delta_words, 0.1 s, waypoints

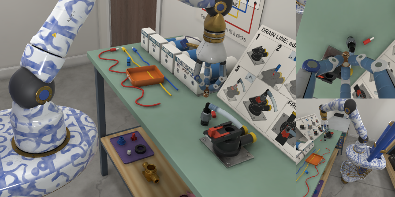R 197 515 886, 1 100 -1, 90 0 44, 10, tips 0 -13 146, 11 7 145, -12 7 146. Base. Camera 674, 2 54 84, 100 -3 0

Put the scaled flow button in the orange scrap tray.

R left 28 away 50 tipaway 0 close 10t500507496i490496495m509495495 B500500500
